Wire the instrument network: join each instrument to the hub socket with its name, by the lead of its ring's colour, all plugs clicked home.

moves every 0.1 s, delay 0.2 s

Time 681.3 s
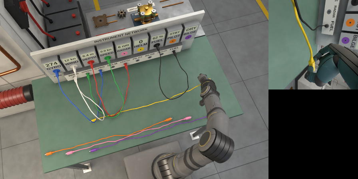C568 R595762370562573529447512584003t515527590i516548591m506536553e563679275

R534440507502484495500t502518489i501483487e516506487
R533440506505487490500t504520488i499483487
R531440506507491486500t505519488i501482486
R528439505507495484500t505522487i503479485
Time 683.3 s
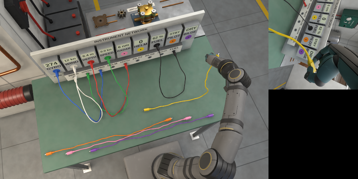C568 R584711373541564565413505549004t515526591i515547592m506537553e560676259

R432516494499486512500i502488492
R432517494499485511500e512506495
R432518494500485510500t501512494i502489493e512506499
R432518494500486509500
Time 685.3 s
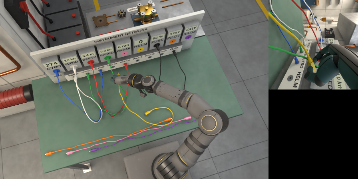C568 R475754371471570565404479480004t515526591i515547592m506537553e569695298

Rt500511495i502490495
Rt500507497i502493497
Ri501493497
hold
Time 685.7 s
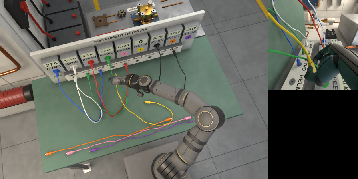C568 R473756372471570565404480479004t515526591i516547592m506537553e567697302

R498505502500499500500
R490521510500497499500i501494497
R483538518500496498500t500506497
R483547523499495497500
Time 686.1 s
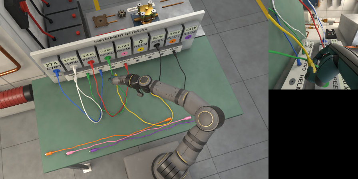C568 R473756372471570565404480479004t515526591i515547592m506537553e567697302

R488544522
R495533517500497498500t501508497i501493496
R499522512t501507497
Ri501494497
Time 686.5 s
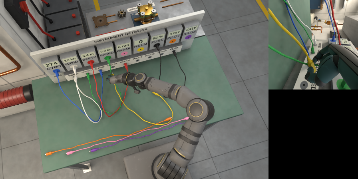C568 R468770379470571563405482474004t514526591i515547592m506537553e562706312

hold
R500502501
hold
hold
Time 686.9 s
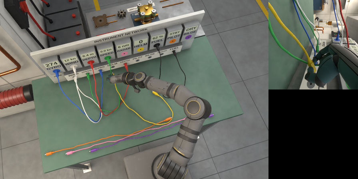C568 R468774381469571563405483473004t514526591i515547592m506537553e561710315

R500501501499500500500e495496500
R501502505494498498500
R503502511489497497500
R503502517485495495500
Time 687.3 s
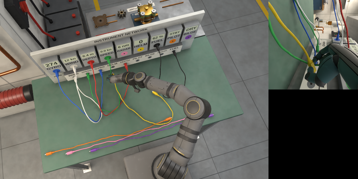C568 R468774381469572562405483473004t514526591i515547592m506537553e560710315

R503501520483495495500
R501500519484495495500
R500500515487496495500i501493496
hold
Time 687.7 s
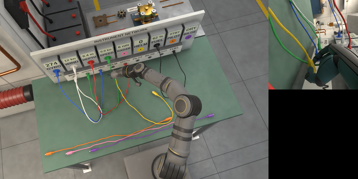C568 R469775386470583548406483471004t514526591i515547592m506537553e550706316

R500501504496499498500i501494497
hold
hold
hold
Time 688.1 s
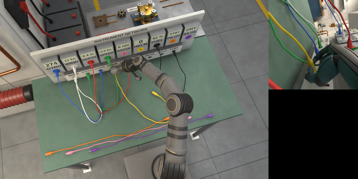C568 R469775389472588539406483470004t514526591i515547592m506537553e542707319

R500502502
R500502503
R499502505
R499501506
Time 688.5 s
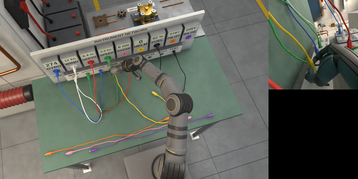C568 R468775389472588539406483470004t514526591i515547592m506537553e542707319

R499501506
R499502505
Rt501508497i502493496
Rt501510496i502491495
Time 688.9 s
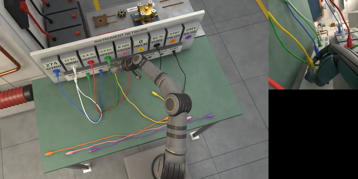C568 R468775391472588539406483470004t515526591i515547592m506537553e541709320

Rt501511495i502490494
Rt500513494i501488493
R500501502t501514493i502487492
Rt501515493
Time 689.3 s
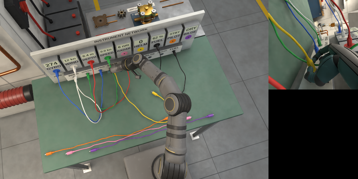C568 R468775391472588539406483470004t515526591i516547592m506537553e541709320

R500501504t502521488i503481486
R501501506501501500500t503527482i506477480
R501501508t503527481i506476479
R500501509502501500500
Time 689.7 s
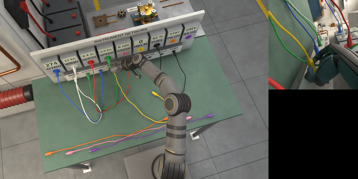C568 R468775391472588539406483470004t515526591i516547592m506537553e541709320

R499501511t503527481
R500501512502501501500
R501501513
R501502511t502527480i506475478
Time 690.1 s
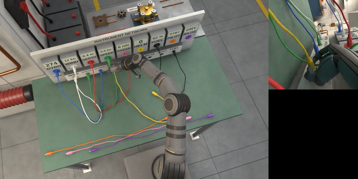C568 R468775392472587540406484470003t517527591i516547592m506537553e540710320

R502502510501501500500
hold
hold
hold
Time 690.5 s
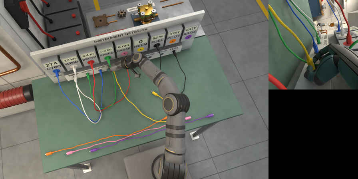C568 R467775394471586541406483469003t517527591i516548593m506537553e540711321

R502502506t501525483i505477481m500500501
R503502503t499515492i502488491m500499504
R503502502t497500498i499504497m500500505
R504502501t497493501i499510499m500498507
R503501500500500500500t496491501i498510499m499499508
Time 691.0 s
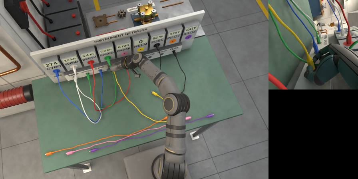C568 R468775394471586542406483470002t517528591i516548593m506537555e540711321

R502500500t498492501i498509500m499500508
R501497500t499497499m499502506
R501494499t500500499i499501500
R503487498i500498500
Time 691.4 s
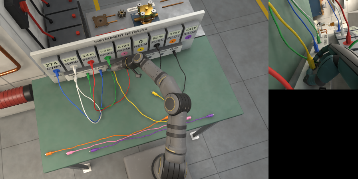C568 R469775394471586542406483470015t514520591i514559591m505536563e541710320

R504482497
R505480497
R504483498m501500499
R503489499m501500498
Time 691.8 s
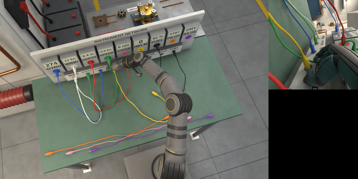C568 R469770393471586542406483470015t514521590i514559591m505537565e541708319

R501494499
Rm500500498
hold
Rm500499498
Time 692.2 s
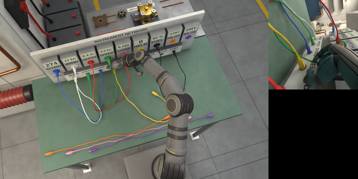C568 R470766393471586542406483470014t514521590i514558591m505537563e542705318

hold
R501499498t500495500i500505500
R503496495501499500500
R506489487502496500500
R510480476503493500500m500500501
R512471465504490500500m500501501
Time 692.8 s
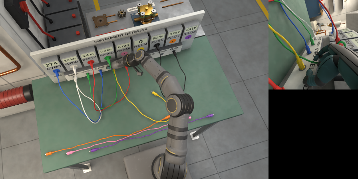C568 R470766393471586542406484470019t514518590i514562591m505536561e542705317

R511465455504487501500
R507462448505484501500
R501463443506482501500
R493466441506481500500
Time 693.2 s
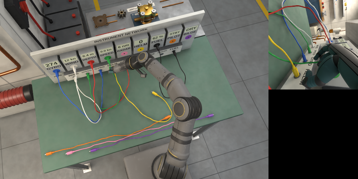C568 R474757383467584543410485460021t514516590i514563591m505537562e548696310

R485471441506481500500e497472465
R478476441506481500500
R472481441506481501500
R466487442506481501500
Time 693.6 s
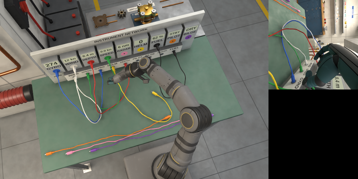C568 R472745363458581541420488442022t514516590i514563591m505537562e551685298

R462492444505481500500
R458497446505482500500
R455501448505482501500
R453505449505483501500
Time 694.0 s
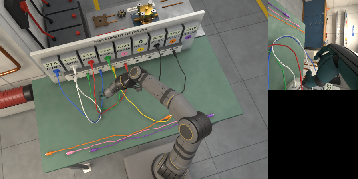C568 R461739344449578537434493425022t514516590i514563591m505537562e547680290

R452508451505483501500
R451512452505484501500
R451515454505485501500
R450519455504485501500
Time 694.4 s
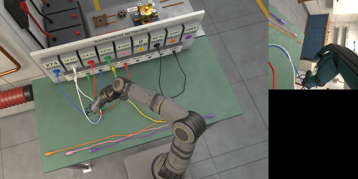C568 R445740326442575531451497413022t514516590i514563591m505537562e542679291

R450522456504485501500
R450525458504486501500
R450528459504486501500
R451531461504487501500
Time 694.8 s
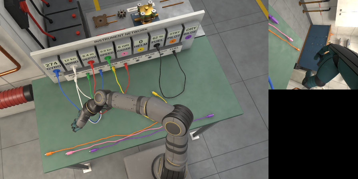C568 R428745311436574523467502406022t514516590i514563591m505537562e533683298

R452535462503487501500
R453539465503487501500
R455543467503487502500
R458547470504487502500
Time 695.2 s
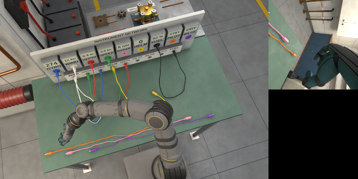C568 R411755297433572516482506402022t514516590i514563591m505537562e518691304

R462551474503487502500
R469551480503489502500
R477546486502491501500
R486536492502493501500
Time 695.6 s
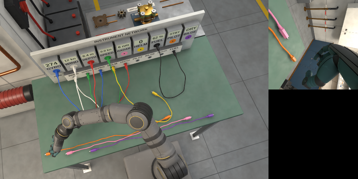C568 R397770286429570508498509400022t514516590i514563591m505537562e501704306

R492526496501495501500
R496516499
hold
hold
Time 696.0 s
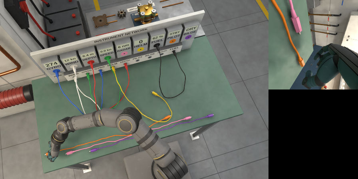C568 R390783282428570503507511401022t514516590i514563591m505537562e492716305

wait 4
R501500501
hold
hold
R498504498t500505500i500495500
R494508497500501500500
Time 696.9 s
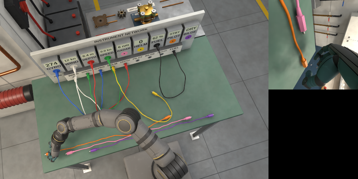C568 R390785283428569502508511401022t514516590i514563591m505537562e492718305

R493513496i500495500
R494515497500502501500i500495500
R496515498i500495500e495507497
R498513499t501501500i501495500
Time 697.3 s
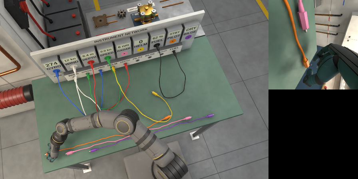C568 R388787282428569503507511401015t514521590i514558591m505537562e490719304

R499510500t501502500i501495500
R500508500t501503500i501495500
Rt500504500i500495500
Rt500504500i500496500
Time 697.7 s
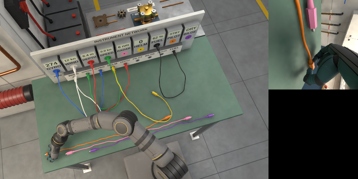C568 R387791281427569503506511401010t515522591i515552591m505537562e489722304

Rt500504500
Rt501508496i502492495m500500499
Rt502517490i504484489m500500497
Rt503524484i505478482
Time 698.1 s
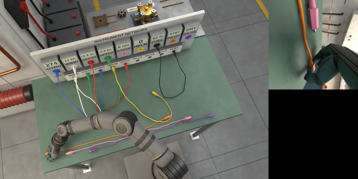C568 R387792281427569503506511401005t515525591i515549592m505537562e488722304

R501500501t503523485i505479483m500500497
R501497501t503524484i506477483m500500497
R502490501500501500500i506477482
R503479501t502521486i505479485m500500497
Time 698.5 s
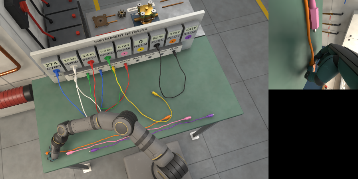C568 R387792281427569503506511401003t516527590i515549591m506537559e488722304

R504466501500502501500t500517489i504483488
R505452502500503501500t499513492i503487492m500500498
R506442502500504501500t498509495i502491495m500500498
R506436502500504501500t498505497i501494497m500500498
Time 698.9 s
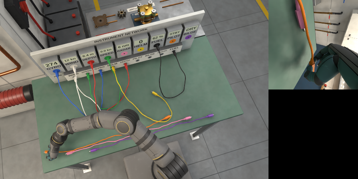C568 R388784282427568505504511401003t517527591i515548592m506537556e490718304

R505435503500505502500t498504497i501495497m500500498
R503434503499505503500m500500498
R501434503499506503500m500501498
R499433503499507504500t500507497i501493496m500501499
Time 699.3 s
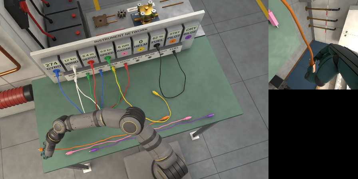C568 R389763283426567509499512401004t515526590i515548592m506537553e496705302

R497433503500509504500t501508496i502492495
R495434503500510505500t501510495i502490494
R492434502499511506500t501512494i502488492
R490435502499512507500t501515493i502486491
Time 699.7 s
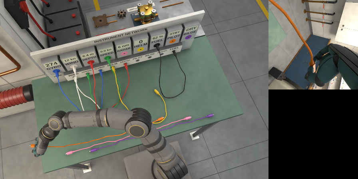C568 R389740284425564515489511401004t514526590i516548592m506538552e502695298

R488435502499513508500t502517491i503484489
R487435502499513509500t503518490i502483488
R486436502499513509500t503519489i503483487
R486436502499513509500t502518490i503483488
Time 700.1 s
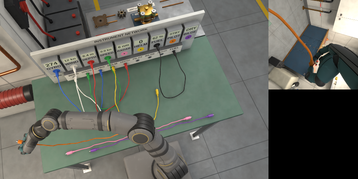C568 R385718285423558525475508404004t514526590i516548592m506538552e504688291

R486436502499513509500t502517491i503484489
R488436502500513509500
R490443502500511509500t502515492i503486490
R493453502500509507500t502514493i502487491
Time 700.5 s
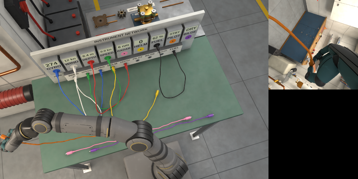C568 R380696286422551536460504408004t514526591i516547592m506538552e502686285

R501468505499506504500t502513493
R514483511497503500500i503488492
R530495520496501496500i502488492
R546503528495500493500
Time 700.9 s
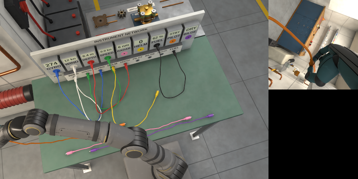C568 R379681287423546543451501413004t515526590i516547592m506538552e498687280

R556508533494500492500
R561512534494500491500t502514493i503487491e548478498
R562516535494501491500e544481491
R561518535495501490500e538484486
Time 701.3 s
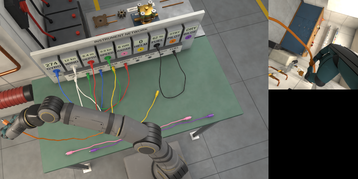C568 R393681296426554541451499413004t515526591i515547592m506538552e509681282

R561521535495501490500
R560523535496501490500
R559525536496502491500
R558526536497503491500
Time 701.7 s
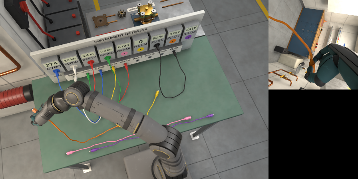C568 R414687307433563538450499414004t515526591i515547592m506538552e523675278

R558528536497503491500
R557529536498503491500
R555531536499504491500
R554532537499505491500
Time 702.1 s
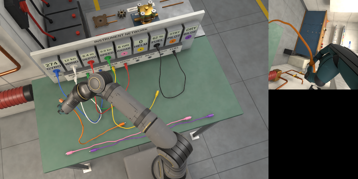C568 R433696319441571538447501415004t515526591i515547592m506538552e529673272

R553534537500506492500
R552535537500506492500
R550537537501507492500
R549538537502507492500
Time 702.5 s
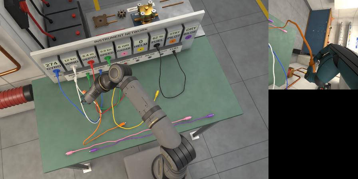C568 R451707331450576541443506418004t515526591i515547592m506538552e531672270

R547539538502508493500
R546541538503509493500
R544542538503510494500t501512494i503489492
R542544539504510494500t501513493i503488491
